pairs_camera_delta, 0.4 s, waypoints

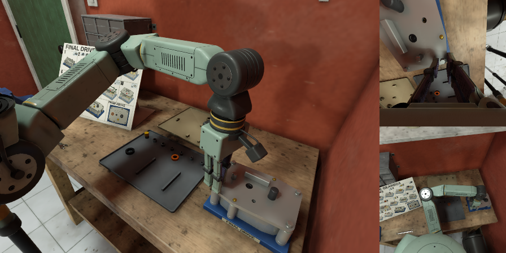R 63 120 439, -4 84 54, -76 32 -56, 17. Base. Camera 432, 4 -84 -54

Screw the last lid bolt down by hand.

position x=+0 y=+0 z=+0 rotation rx=+1.7 ry=-45.2 rz=-28.7 grip=+1 | base forward=-1 left=+0 turn_left=+0.0
